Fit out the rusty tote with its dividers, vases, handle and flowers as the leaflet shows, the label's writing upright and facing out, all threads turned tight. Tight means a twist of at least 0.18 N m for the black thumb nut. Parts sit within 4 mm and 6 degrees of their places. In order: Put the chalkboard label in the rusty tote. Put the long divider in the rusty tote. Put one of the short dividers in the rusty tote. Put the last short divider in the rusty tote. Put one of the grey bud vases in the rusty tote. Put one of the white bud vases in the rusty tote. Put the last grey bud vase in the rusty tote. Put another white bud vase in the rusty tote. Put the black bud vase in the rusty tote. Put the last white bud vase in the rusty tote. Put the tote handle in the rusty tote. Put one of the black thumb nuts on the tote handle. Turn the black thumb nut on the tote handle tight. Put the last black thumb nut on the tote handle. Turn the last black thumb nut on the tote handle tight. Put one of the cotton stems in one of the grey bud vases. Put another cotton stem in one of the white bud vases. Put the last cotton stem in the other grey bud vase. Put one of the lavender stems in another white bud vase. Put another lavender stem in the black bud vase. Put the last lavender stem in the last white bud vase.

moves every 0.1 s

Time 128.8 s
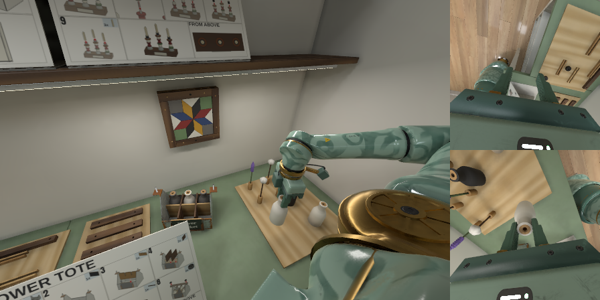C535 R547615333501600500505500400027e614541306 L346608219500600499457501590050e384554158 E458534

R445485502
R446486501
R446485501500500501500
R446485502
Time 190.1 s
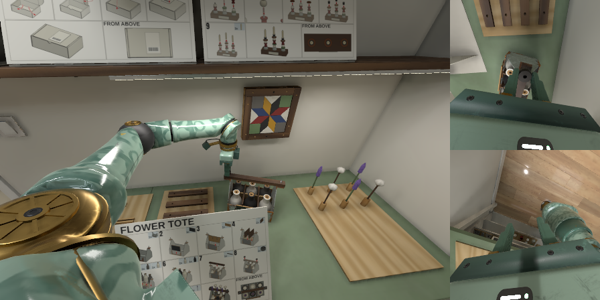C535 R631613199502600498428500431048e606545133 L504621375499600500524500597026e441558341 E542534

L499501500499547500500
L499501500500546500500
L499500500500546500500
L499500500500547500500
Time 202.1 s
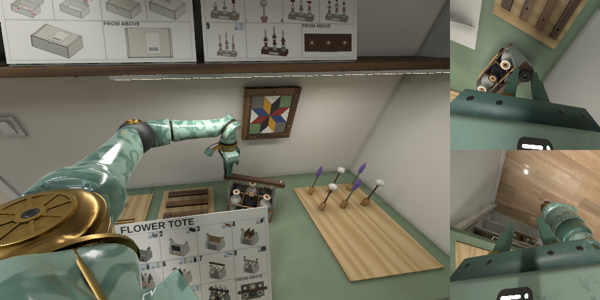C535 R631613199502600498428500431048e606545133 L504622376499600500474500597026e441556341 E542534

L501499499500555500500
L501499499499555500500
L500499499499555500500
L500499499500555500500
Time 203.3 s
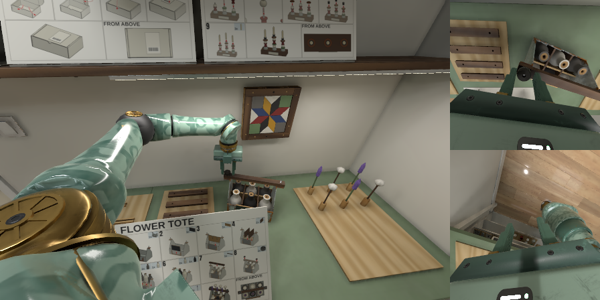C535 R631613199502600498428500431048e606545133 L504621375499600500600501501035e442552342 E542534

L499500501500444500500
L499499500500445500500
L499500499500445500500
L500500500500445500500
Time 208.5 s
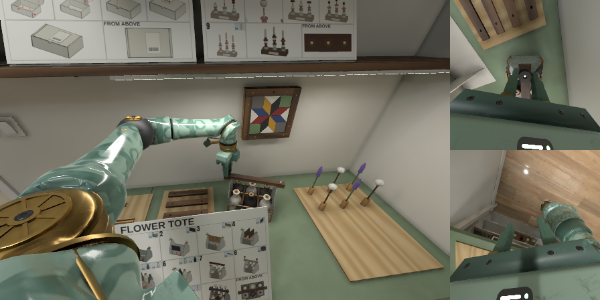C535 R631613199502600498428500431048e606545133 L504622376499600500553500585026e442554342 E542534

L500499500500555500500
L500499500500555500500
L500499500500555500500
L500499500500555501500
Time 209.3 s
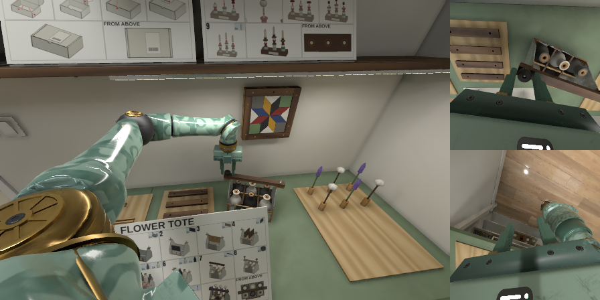C535 R631613199502600498428500431048e606545133 L504622376499600500600501502035e442552342 E542534

L500500499500445500500
L500500500500445500500
L500500500500445500500
L500499500500445500500
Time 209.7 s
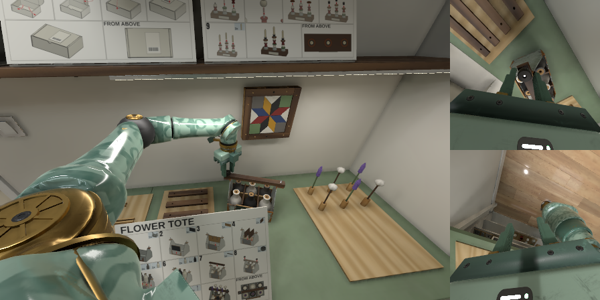C535 R631613199502600498428500431048e606545133 L504622376499600500574501567035e442554342 E542534

L499500499500444500500
L499500500500445500500
L499500500500445500500
L500499500501445500500
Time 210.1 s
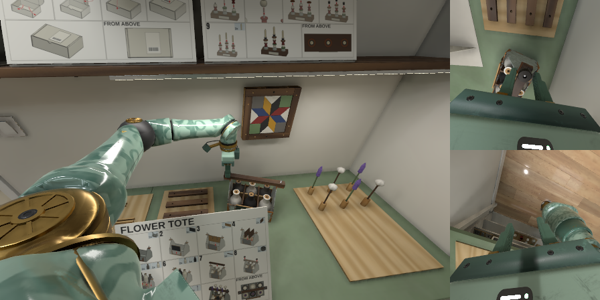C535 R631613199502600498428500431048e606545133 L504622376499600499491501600035e442556342 E542534

L500499499501445500500
L500500500500445500500
L499500500500445500500
L500500500500445500500
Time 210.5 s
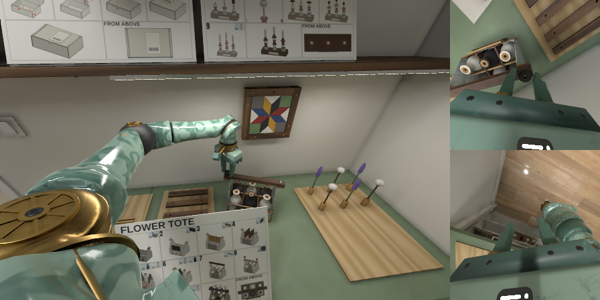C535 R631613199502600498428500431048e606545133 L504622376499600500421499561035e441559341 E542534

L500499499500445500500
L500500500500445500500
L500500500500445500500
L499500500500445501500
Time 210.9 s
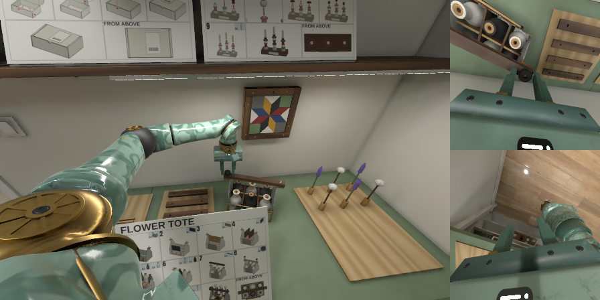C535 R631613199502600498428500431048e606545133 L504622376499600500401499483035e441561341 E542534

L500500499500445501500
L500500499500445500500
L499500499500445500500
L499499500500445500500
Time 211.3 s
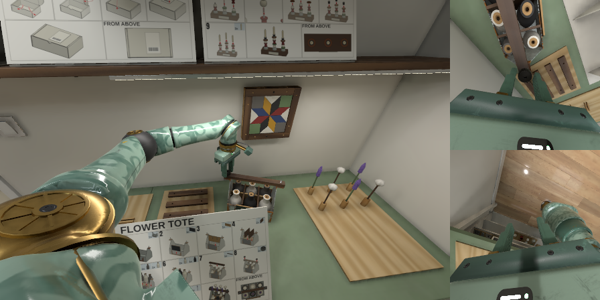C535 R631613199502600498428500431048e606545133 L504622376499600500445499416035e442565340 E542534

L500500500500445500500
L500500500500445501500
L500500500500445501500
L500500499500445500500
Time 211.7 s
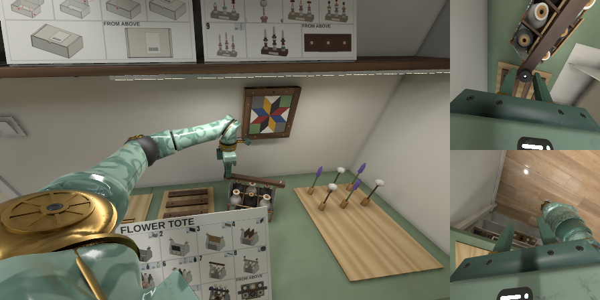C535 R631613199502600498428500431048e606545133 L504622376498600499524500403035e442568339 E542534

L499500499500449500500
L499499500500468500500
L500500500500488500500
hold
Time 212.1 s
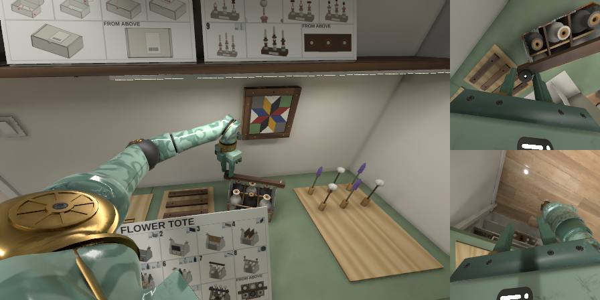C535 R631613199502600498428500431048e606545133 L504622376499600499567500426035e443570339 E542534

hold
L499499500500523500465
L499499500500546500500
L500498500500555500500
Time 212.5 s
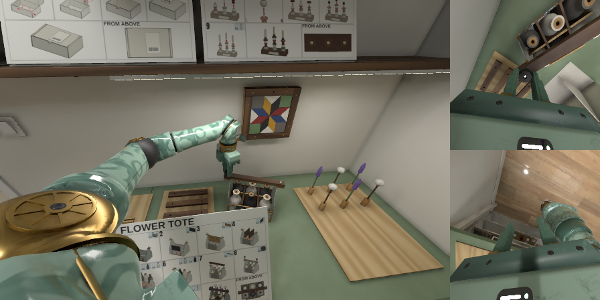C535 R631613199502600498428500431048e606545133 L504622376499600499540500408026e442569339 E542534

L500498500500555500500
L500498500500555499500
L500498500500556499500
L500498500500555500500
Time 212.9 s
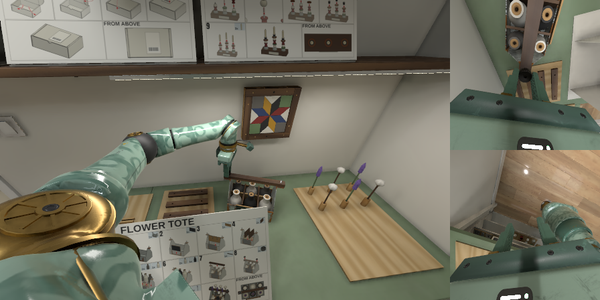C535 R631613199502600498428500431048e606545133 L504622376499600499460499408026e442565340 E542534

L500498499500555500500
L500498499500555500500
L500498499500555500500
L500498499500555500500
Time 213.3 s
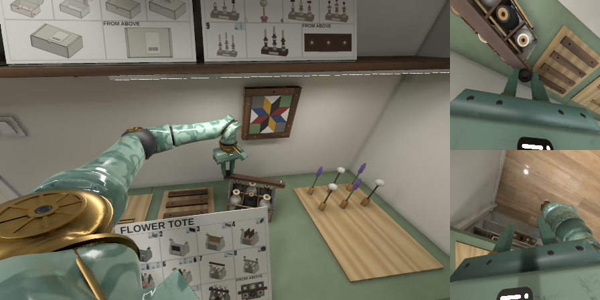C535 R631613199502600498428500431048e606545133 L504622376499600500406499467026e442562341 E542534

L500498499500555500500
L500498499500555500500
L500498499500556500500
L500498499499556500500
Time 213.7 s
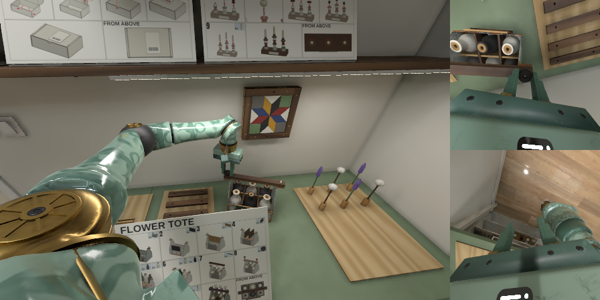C535 R631613199502600498428500431048e606545133 L504622376499600500412499547026e441559341 E542534

L500498499499555500500
L500498499500555500500
L500498499500555500500
L500498499500555500500
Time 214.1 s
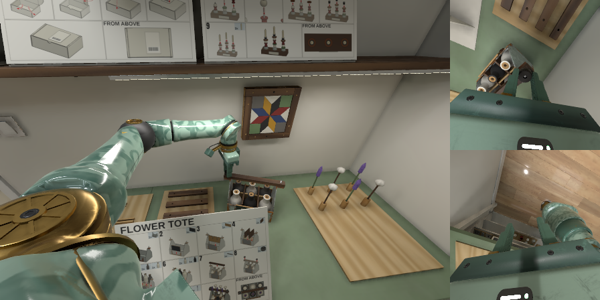C535 R631613199502600498428500431048e606545133 L504622375499600500474500597026e442556341 E542534

L500498499499555500500
L499498499499555500500
L500498500499555500500
L500498500499555500500
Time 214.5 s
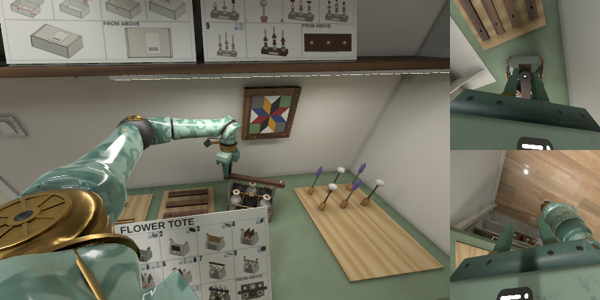C535 R631613199502600498428500431048e606545133 L504622375499600500544501590026e442554342 E542534

L500498500500555500500
L500498500500555500500
L500498500500555500500
L500498500500555500500
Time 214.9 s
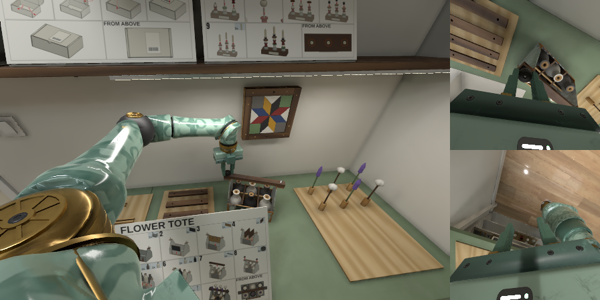C535 R631613199502600498428500431048e606545133 L504622376499600500598501519026e442552342 E542534

L500498500500548500510
L500498500500510500509
L500499499500469500500
L499500499500449500500
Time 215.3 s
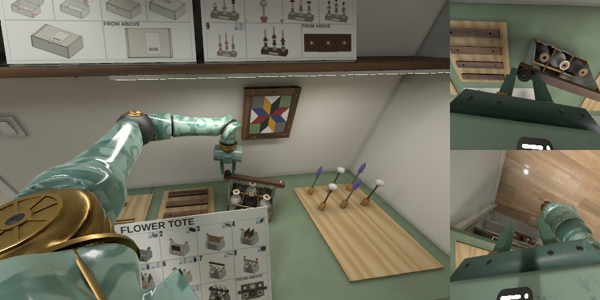C535 R631613199502600498428500431048e606545133 L504622376499600500600501501035e442551342 E542534

L499500500500445500500
L499500500500445500500
L500500499500445500500
L500499500500445500500
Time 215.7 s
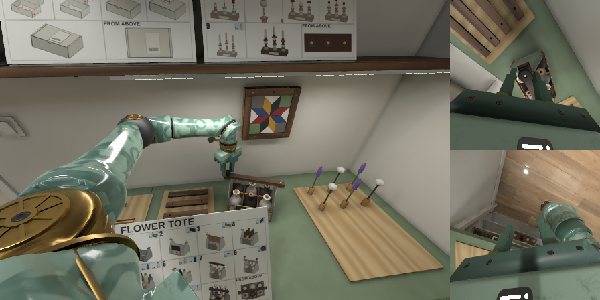C535 R631613199502600498428500431048e606545133 L504622376499600500567501574035e442554342 E542534

L499500500500445500500
L499500500500445500500
L500500499500445500500
L500499500500446500500
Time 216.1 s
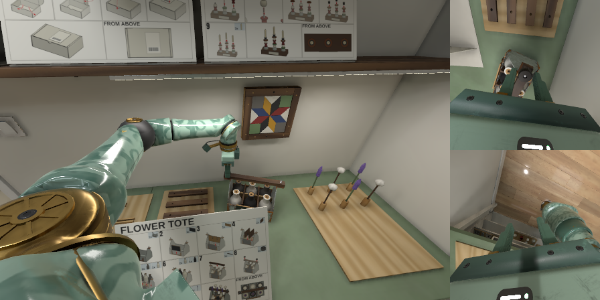C535 R631613199502600498428500431048e606545133 L504622376499600499502501600035e442556342 E542534

L500500500501446500500
L500500500501445500500
L499500499500445500500
L500499499500445500500
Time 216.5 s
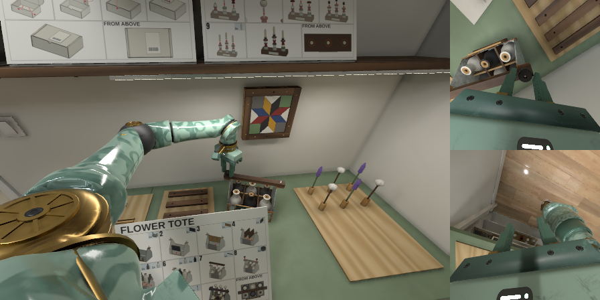C535 R631613199502600498428500431048e606545133 L504622376499600499422500562035e441559341 E542534

L500499500500445500500
L500500500500445500500
L499500500500446500500
L499500499500446500500
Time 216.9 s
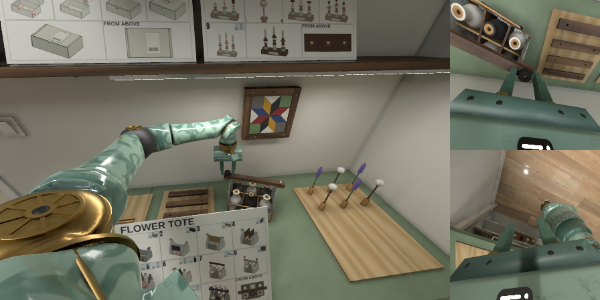C535 R631613199502600498428500431048e606545133 L504622376500600500401500485035e441561341 E542534

L500500500500445500500
L500500500500445501500
L500500500500449501500
L500499499500468500500
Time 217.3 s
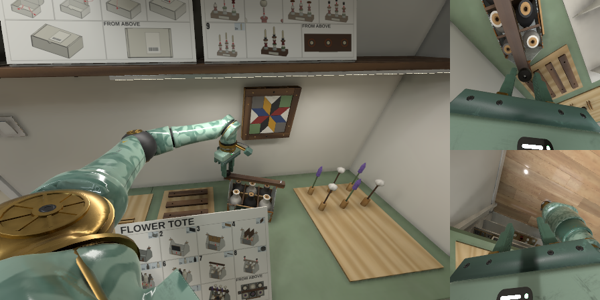C535 R631613199502600498428500431048e606545133 L504622376499600500441499419035e441564340 E542534

hold
hold
L500500500500500500500
hold
hold
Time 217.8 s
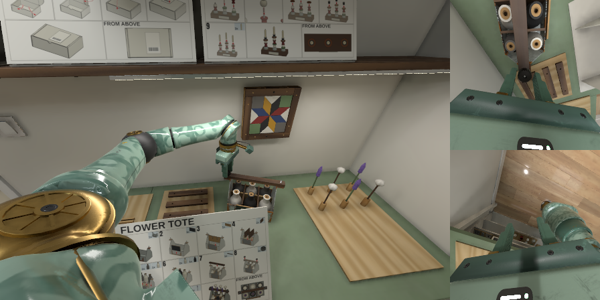C535 R631613199502600498428500431048e606545133 L504622376499600500450500413035e441565340 E542534

L500499500500523500465
L500499500500546500500
L499499500500555500500
L499499500500555500500
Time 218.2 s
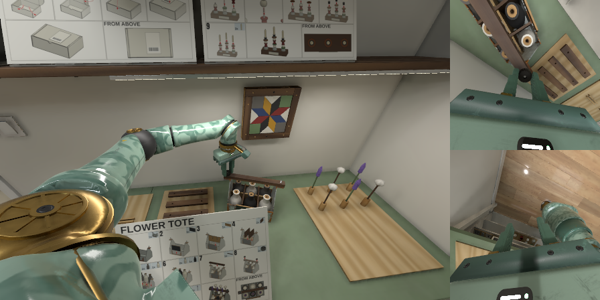C535 R631613199502600498428500431048e606545133 L504622376499600500413499451026e441562341 E542534

L500499500500555500500
L500499500500556500500
L500499500500556500500
L500499500500555500500
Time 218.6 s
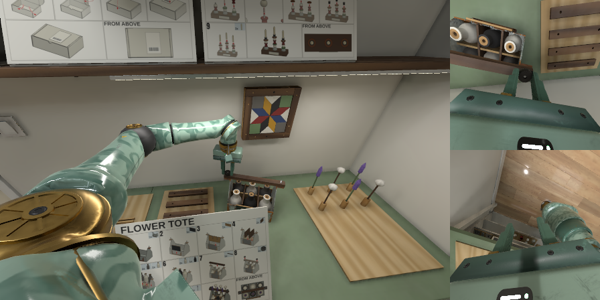C535 R631613199502600498428500431048e607545133 L504622376499600500405499531026e441560341 E542534

L500499500500555500500
L500499500499555500500
L500499500499555500500
L501499500500555500500
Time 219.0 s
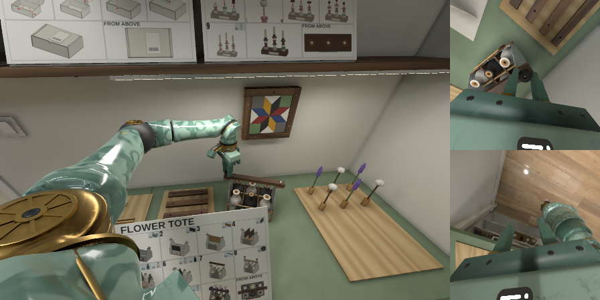C535 R631613199502600498428500431048e606545133 L503622376498600499458500591026e442557342 E542534

L501499500500555500500
L501499500500556500500
L501499500499556500500
L501499500499556500500
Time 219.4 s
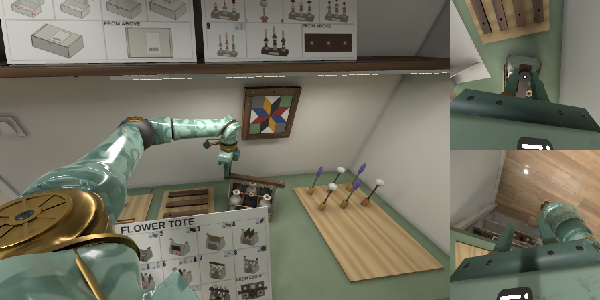C535 R631613199502600498428500431048e607545133 L503622376498600500538501592026e442554342 E542534

L501499499499555500500
L500499500500553500500
L500500500500491500500
hold
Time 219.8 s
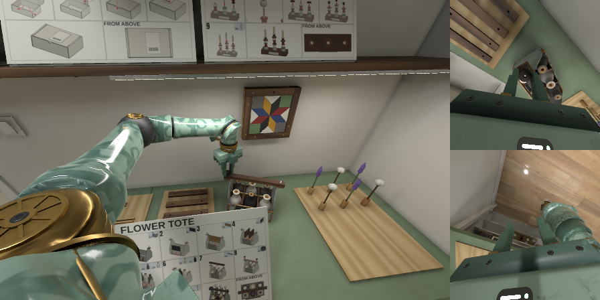C535 R631613199502600498428500431048e607545133 L504622376498600500575502566026e443553342 E542534

hold
hold
hold
L499500500500508500500
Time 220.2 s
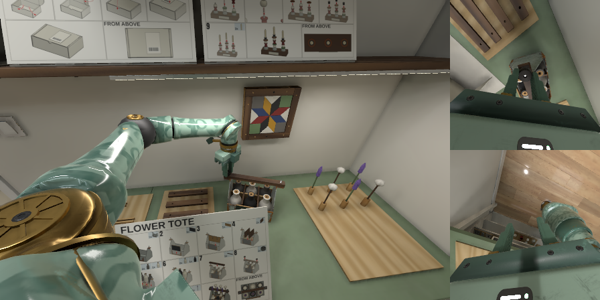C535 R631613199502600498428500431048e606545133 L504622376498600500567502574026e443554342 E542534

L499500500500515500500
L499500500500519500500
L500500500500519500500
L500500500500519500500
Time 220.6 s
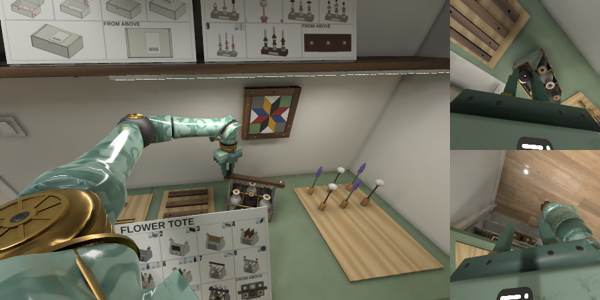C535 R631613199502600498428500431048e606545133 L504622376498600500582501557026e442553342 E542534

L500500500500520500500
L500500500500520500500
L500500500500519500500
L500500500500519500500
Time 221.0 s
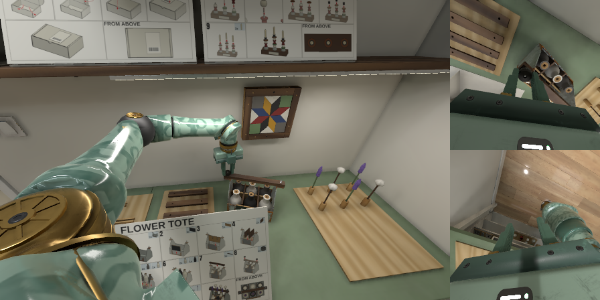C535 R631613199502600498428500431048e606545133 L504622376498600500596501529027e442552342 E542534

L500500500500520500500
L500499500500519500500
L500499500500519500500
L500499500500519500500
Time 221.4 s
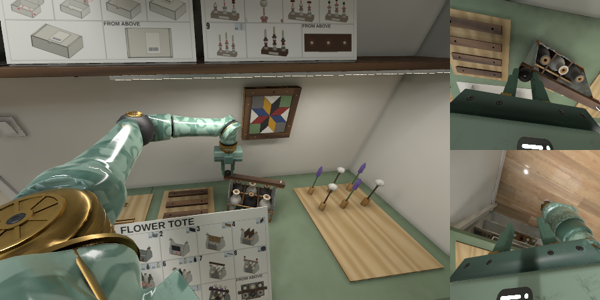C535 R631613199502600498428500431048e606545133 L503622376499600500600501501026e442552342 E542534

L500499500500519500500
L500499500500519500500
L500500500500518500500
L500500499500512500500
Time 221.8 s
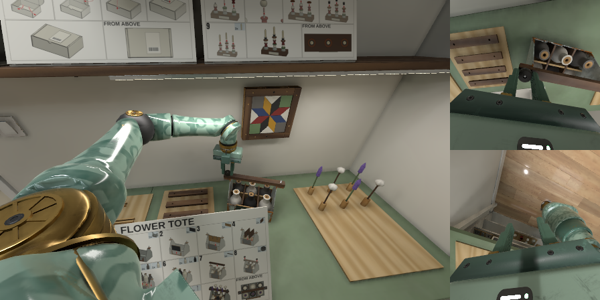C535 R631613199502600498428500431048e606545133 L503622376499600501597501478026e442551342 E542534

hold
hold
L500500500500500500516
hold
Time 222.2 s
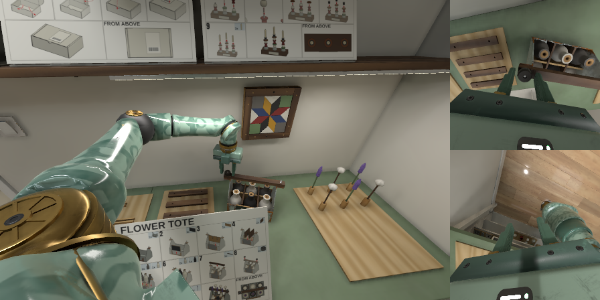C535 R631613199502600498428500431048e606545133 L503622376499600501597501474042e442551342 E542534

hold
L500499499
L499497499
L496485499
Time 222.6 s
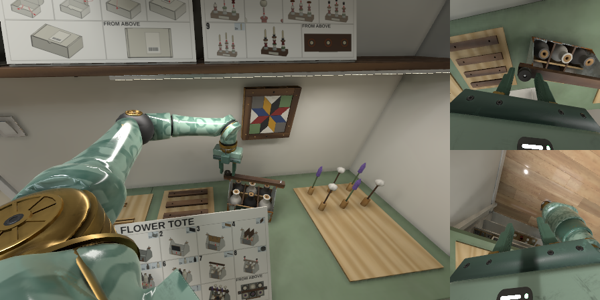C535 R631613199502600498428500431048e606545133 L503621375499600501597501474042e442551342 E542534

L490475497500499500500
L473481491500496500500
L456495485499493500500
L448506482499492500500
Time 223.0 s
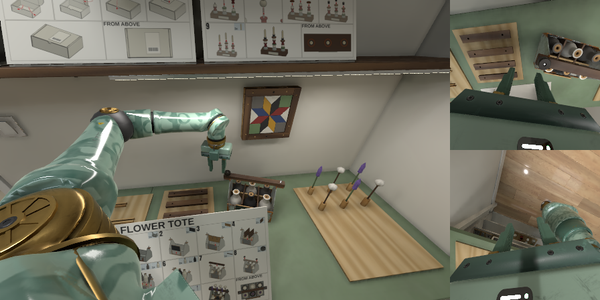C535 R631613199502600498428500431048e606545133 L493615372499600501598501479042e430548339 E542534

L447512482500493500500
L447516482500493501500
L448517482499492501500
L449518482499493500500
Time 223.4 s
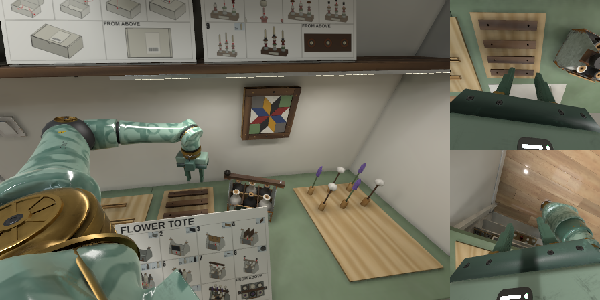C535 R631613199502600498428500431048e606545133 L468622363499600500600501492042e411549328 E542534

L448519482500493500503
L449519482500493500500
L450519483500492500500
L450520483499493500500e474498468
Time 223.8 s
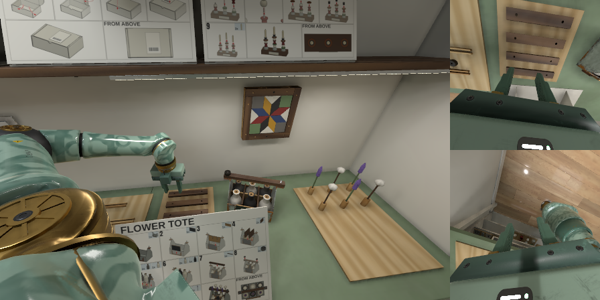C535 R631613199502600498428500431048e606545133 L446631355499600500600501503045e397548314 E542534

L449520483499493500500e477499468
L450520483500493500500e480499468
L450521483500493500500e483497470
L450521482500493500500e485498470
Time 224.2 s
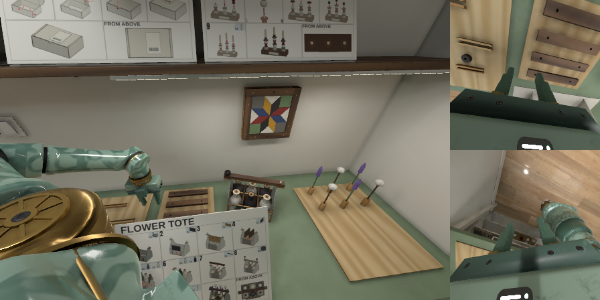C535 R631613199502600498428500431048e607545133 L425640348500600500599500513045e388548301 E542534

L450520483500492500500e488499473
L450521483500492501500e490500475
L451521483500493500500e492501478
L451522483500493500500e494505481
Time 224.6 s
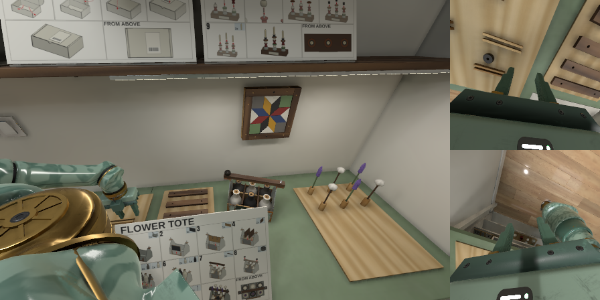C535 R631613199502600498428500431048e606545133 L403649340500600499597500524045e383548290 E542534

L451521484500493500500e495506483
L455519485500493500500e496508485
L461517486500494500500e497509487
L472512490500496501500
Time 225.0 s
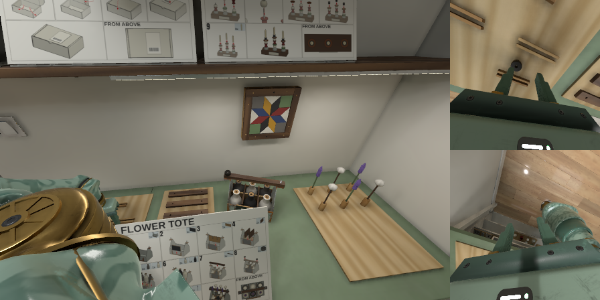C535 R631613199502600498428500431048e607545133 L386657333500600499594500533045e382551283 E542534

L484507495500498501500
L492503497
L496501499500499500500
hold
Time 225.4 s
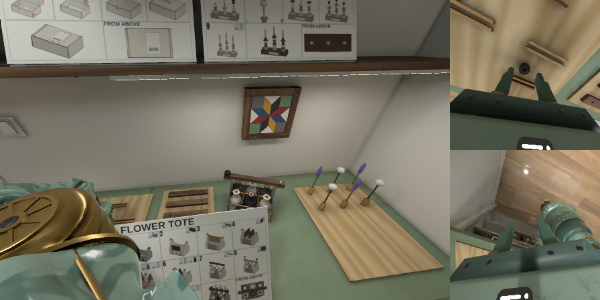C535 R631613199502600498428500431048e606545133 L382659332500600499594500535045e382552282 E542534

hold
hold
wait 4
L501511499501500500500
L500521498
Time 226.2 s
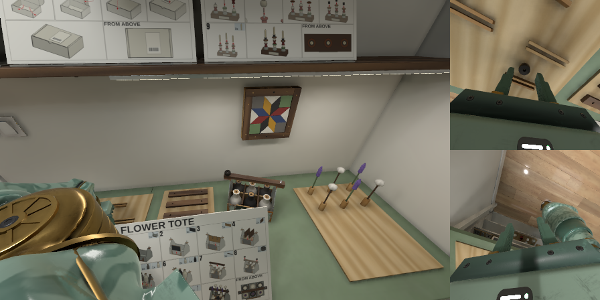C535 R631613199502600498428500431048e606545133 L382661332500600500594500535045e382553283 E542534

L500519499
L500512500
L500506500
L500502499
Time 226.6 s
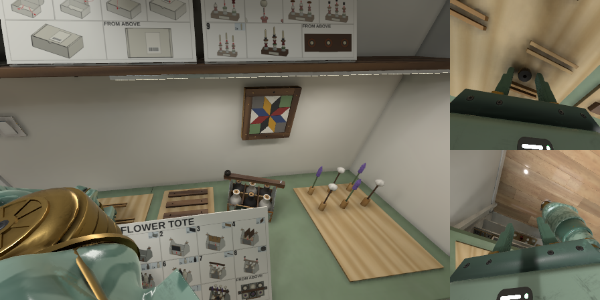C535 R631613199502600498428500431048e607545133 L382667332500600500594500535045e383557285 E542534

L500501500
hold
hold
L500499500500500500475
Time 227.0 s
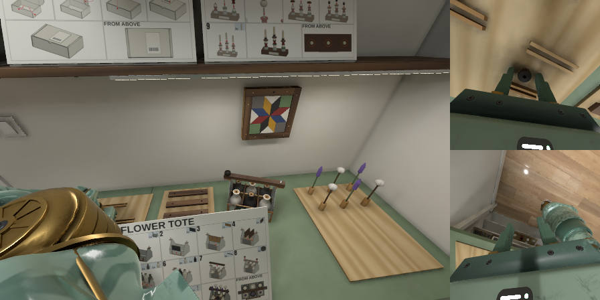C535 R631613199502600498428500431048e607545133 L383667332500600500594500535045e383557285 E542534

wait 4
L500500500500500500490
hold
hold
L500486500e497493493
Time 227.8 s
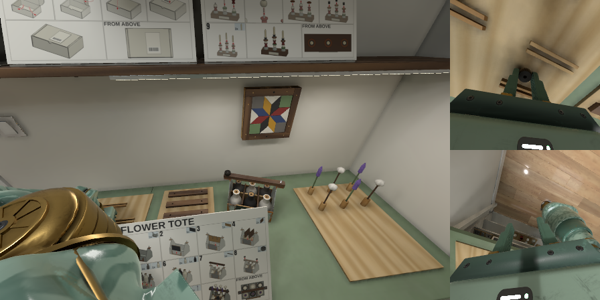C535 R631613199502600498428500431048e607545133 L382667332500600500594500535026e383557285 E542534

Re499499500 L503473501e496484489
L516468507500496500500e498480498
L531469517500493500500e501484508
L541471523500492500500e503489514
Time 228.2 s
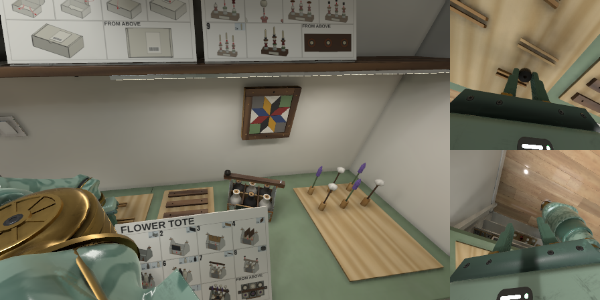C535 R631613199502600498428500431048e607545133 L389654336500600501592500539026e382550284 E542534

L543472523500491500500e504491516
L544472520500491500500e505495517
L546473518500491499500e506498518
L549475515500491499500e506501517
